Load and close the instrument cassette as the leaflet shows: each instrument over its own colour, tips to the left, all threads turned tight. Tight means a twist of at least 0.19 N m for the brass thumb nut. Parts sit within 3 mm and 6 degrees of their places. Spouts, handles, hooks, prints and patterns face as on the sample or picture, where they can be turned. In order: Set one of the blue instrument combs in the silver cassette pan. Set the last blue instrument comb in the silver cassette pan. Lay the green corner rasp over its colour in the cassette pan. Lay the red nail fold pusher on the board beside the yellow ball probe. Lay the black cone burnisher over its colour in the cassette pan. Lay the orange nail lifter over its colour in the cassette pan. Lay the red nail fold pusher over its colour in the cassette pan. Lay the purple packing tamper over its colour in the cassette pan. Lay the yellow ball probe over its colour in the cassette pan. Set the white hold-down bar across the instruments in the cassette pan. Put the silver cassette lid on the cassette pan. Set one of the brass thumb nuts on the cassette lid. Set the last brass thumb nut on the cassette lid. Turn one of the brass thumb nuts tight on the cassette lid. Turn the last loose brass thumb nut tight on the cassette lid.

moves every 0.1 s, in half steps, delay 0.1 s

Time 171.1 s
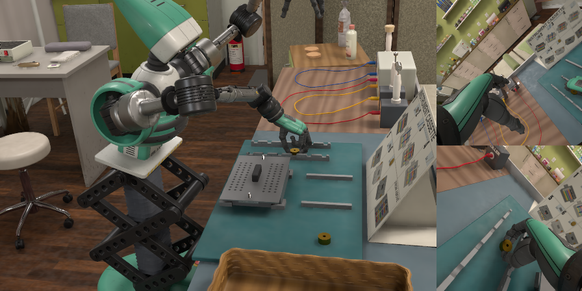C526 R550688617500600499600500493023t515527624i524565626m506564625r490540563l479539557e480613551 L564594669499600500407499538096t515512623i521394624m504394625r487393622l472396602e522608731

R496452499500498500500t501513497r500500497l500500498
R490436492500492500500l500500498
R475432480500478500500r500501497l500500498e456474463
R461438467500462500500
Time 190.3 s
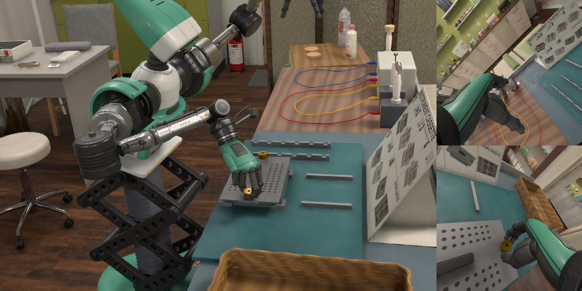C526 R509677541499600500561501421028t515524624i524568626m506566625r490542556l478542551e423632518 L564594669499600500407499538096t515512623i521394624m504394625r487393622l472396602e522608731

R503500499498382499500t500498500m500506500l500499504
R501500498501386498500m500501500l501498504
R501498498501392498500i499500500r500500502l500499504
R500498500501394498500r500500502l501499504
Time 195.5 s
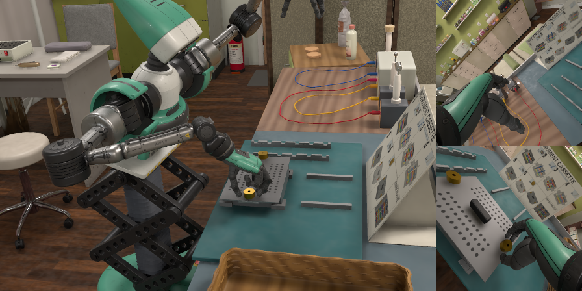C526 R509677542500600498598500520037t515521624i524573625m507573625r490540564l478540557e404636520 L564594669499600500407499538096t515512623i521394624m504394625r487393622l472396602e522608731

R502500501503386499500l501500501
R502498501500384500500l501500501e578484485
R501500503500382500500
R501498503500382500500e604478495
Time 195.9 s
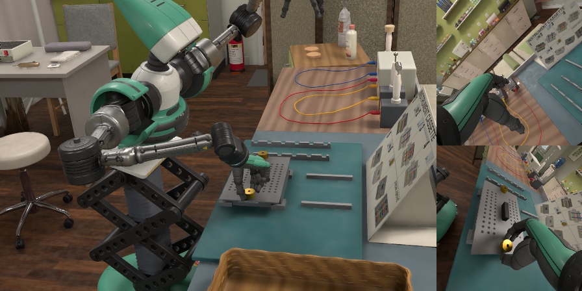C526 R510677542502600500556499583036t515521624i524572625m507573625r490540566l479540559e413635518 L564594669499600500407499538096t515512623i521394624m504394625r487393622l472396602e522608731

R499500504502382501500
R499498502500382500500
R499500502498382499500e603490516
R499500502497382501500t500504500i500496500m500496500
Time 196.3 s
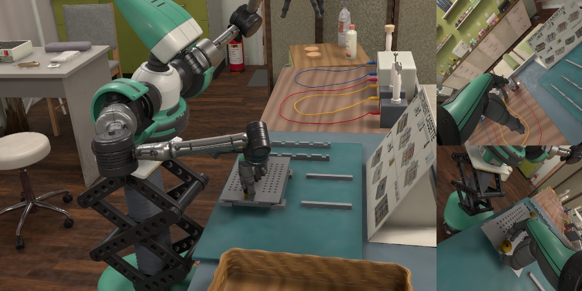C526 R510676542503600502478499598036t515521624i524572625m507573625r490540566l479539559e433632518 L564594669499600500407499538096t515512623i521394624m504394625r487393622l472396602e522608730

R499500502497382501500e587488525
R499502502497406501500t500504500i500496500m500496500
R499500502497448501500t500504500i500496500m500496500
Ri500496500m500496500
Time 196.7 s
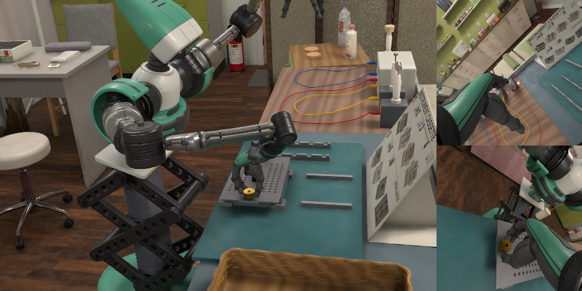C526 R510677543502600502420500560028t515525624i524568625m507568625r490540566l479539559e449630522 L564594669499600500407499538096t515512623i521394624m504394625r487393622l472396602e522608730

Rt500499500i500501500m500496500
R498500499m500496500
Rm500496500
Rm500496500
R499500497500524500500t500505499i500498499m500499499
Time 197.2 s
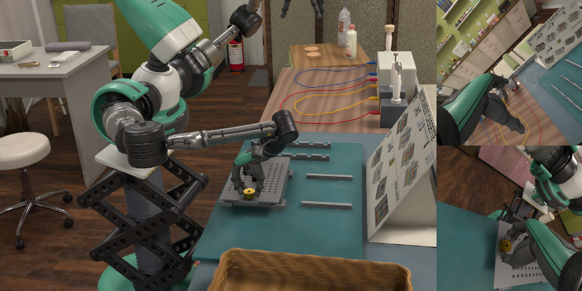C526 R510677543502600502418500558027t515524624i524568625m507563625r490540566l479539559e451630523 L564594669499600500407499538096t515512623i521394624m504394625r487393622l472396602e522608730

R499500497500566500500t500511498i499495499m499497498r500500497l500500498
R499500496500600500500t501512498i499495499m499496498e437506480
R499498496500614500500t502513497i499495499m500494497r500500497l501500497
R499498497500618500500t502514497i499494499m500493498r500500497
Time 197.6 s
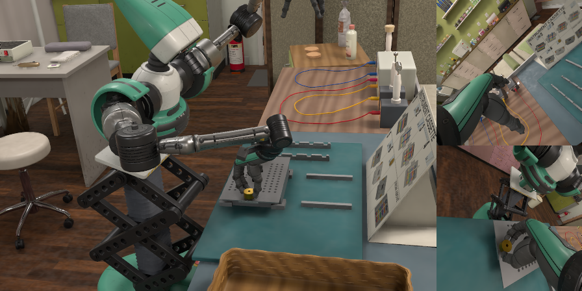C526 R510677542502600501445500584023t514526624i523566625m506563625r490540564l479540557e444631521 L564594669499600500407499538096t515512623i521394624m504394625r487393622l472396602e522608730

R499500497500620500500t502516496i499492499m500491497r500500497l501501498e395508485
R499498497501620498500t503518495i499492498m499490496r500500497l500500498
R496498499501620498500t503520494i499491497m499489495r500500497l500500498
R496500499501620498500i499490497l500500498
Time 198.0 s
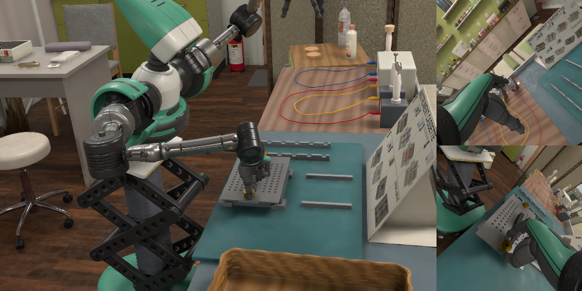C526 R510677542501600499523500597022t515527624i523566625m506563625r490540561l479540555e425632518 L564594669499600500407499538096t515512623i521394624m504394625r487393622l472396602e522608731

R498500499501620498500r500501497l500501498
R498498499501616498500l500501498
R498498499501612498500
R497498501499608497500r499501499l500501499
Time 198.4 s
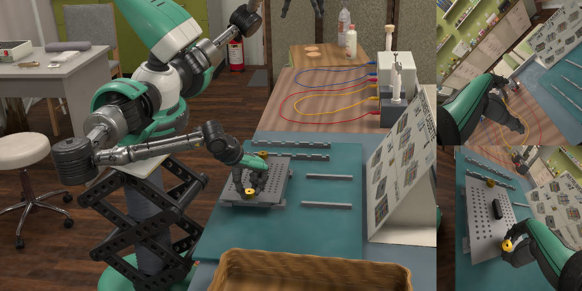C526 R510677541500600499587500550021t515528624i524566625m505563625r490541558l479541552e407636519 L564594669499600500407499538096t515512623i521394624m504394625r487393622l472396602e522608731

R497498501499608497500
R497500501498610499500
R497500501500614500500m501490496r500501499
R499498502500616500500e582476485
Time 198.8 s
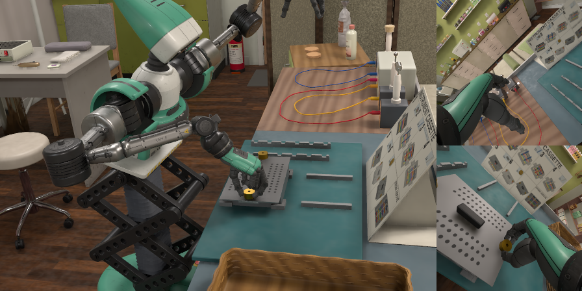C526 R509677541500600500598500478021t515528624i524566625m505563625r490542557l478542551e405636520 L564594669499600500407499538096t515512623i521394624m504394625r487393622l472396602e522608731

R499498502498618499500
R499498502498618499500t501514496i499493498m499493497e621462495
R499500502498620499500t500504499i500498499m499498499
R501498503497598501500t500499500i500501500m500501500
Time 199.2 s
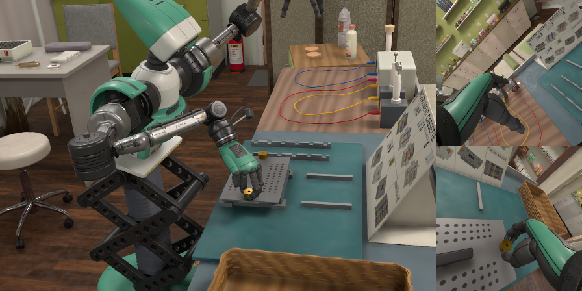C526 R508677541500600501552501414022t515527624i524566625m507563625r490542556l478542551e423631518 L564594669499600500407499538096t515512623i521394624m504394625r487393622l472396602e522608731

R501498503499520502500t500499500i500502500m500502500
R500498500499438502500t501499500i500503500m500502500
R499498497500392500500t501498500i500503500m500502500
R501500498498382499500t501496500i500504500m500507500r500499502l500499501
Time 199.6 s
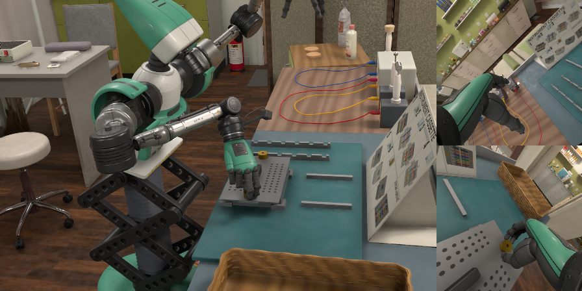C526 R509677542499600501533501406026t514525624i524568625m506565625r490542556l478542551e429630518 L565594669499600500407499538096t515512623i521394624m504394625r487393622l472396602e522608730

R500500500500382500500t500496500r500499504l501498503
R500500500500382500500t500498500l501498505
R500498500501386498500r500499506
R502498501501390498500
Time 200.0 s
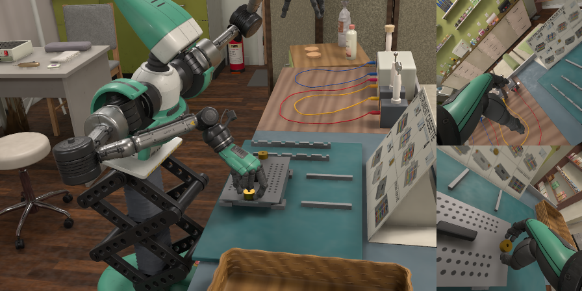C526 R509677542499600499591501459035t515521624i524572625m506572625r490541560l479540554e408635519 L564594669499600500407499538096t515512623i521394624m504394625r487393622l472396602e522608730

R502498501501392498500r500499505l500500502
R503500499503394499500r500500502
R502500501503390499500r500500502l500500502e538490490
R502498501502386501500l500500502
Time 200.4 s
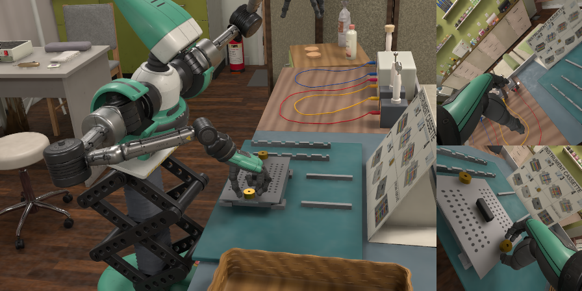C526 R509677541500600499595500532035t515521624i524572625m506572625r490540565l479539557e405636520 L564594669499600500407499538096t515512623i521394624m504394625r487393622l472396602e522608730

R501498503501382498500e579478486
R501502503500382500500
R502498501500382500500
R501500503500382500500
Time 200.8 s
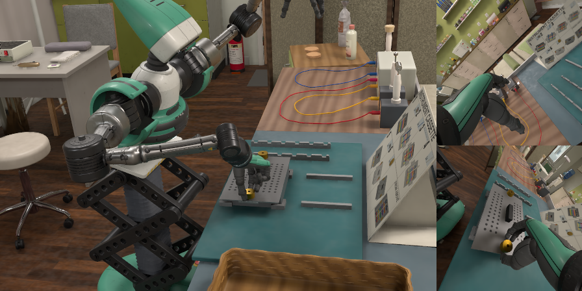C526 R510677542502600500543499590035t515521624i524572625m506572625r490540566l478539559e419633518 L564594669499600500407499538096t515512623i521394624m504394625r487393622l472396602e522608731

R499500504500382500500e607486511
R497500503499382502500
R497498501497380501500t500504500i500497500m500496500
R499500502497382501500e580490525
